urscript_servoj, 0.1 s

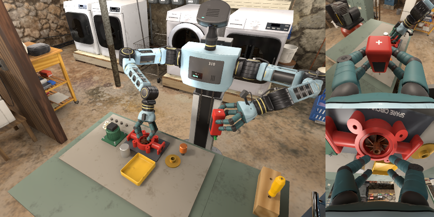R joints 102 47 -112 110 -111 59 152, 548 -162 95, 46 8 -88, -14 99 1, 38, tips 19 -27 131, 19 27 131, -19 26 131, -19 -26 131. L joints 107 76 -98 109 -41 45 -138, 515 171 297, 38 -81 -44, -91 -42 -1, 35, tips 19 24 130, 19 -27 131, -19 -26 131, -19 24 131. Torso joints 725. Base. Camera 1096 223 766, -71 -36 -60, -44 90 -2
servoj([1.7885, 0.8279, -1.9550, 1.9143, -1.9406, 1.0344, 2.6581]) # right
rq_move(168) # right
set_thumb([0.019, -0.027, 0.131]) # right
set_index([0.019, 0.027, 0.131]) # right
set_middle([-0.019, 0.026, 0.131]) # right
set_ring([-0.019, -0.026, 0.131]) # right
servoj([1.8712, 1.3187, -1.7162, 1.9051, -0.7225, 0.7802, -2.4109]) # left
rq_move(176) # left
set_thumb([0.019, 0.024, 0.130]) # left
set_index([0.019, -0.027, 0.131]) # left
set_middle([-0.019, -0.026, 0.131]) # left
set_ring([-0.019, 0.024, 0.131]) # left
set_torso([0.725])
set_base([0.000, 0.000, 0.0000])

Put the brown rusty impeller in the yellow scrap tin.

servoj([1.7807, 0.8499, -1.9644, 1.9317, -1.9706, 1.0290, 2.6764]) # right
set_ring([-0.019, -0.027, 0.131]) # right
servoj([1.8722, 1.3193, -1.7156, 1.9054, -0.7229, 0.7808, -2.4101]) # left
rq_move(210) # left
set_thumb([0.020, -0.007, 0.116]) # left
set_index([0.018, 0.020, 0.103]) # left
set_middle([-0.020, 0.020, 0.103]) # left
set_ring([-0.020, -0.020, 0.104]) # left
set_base([0.000, 0.000, -0.0002])
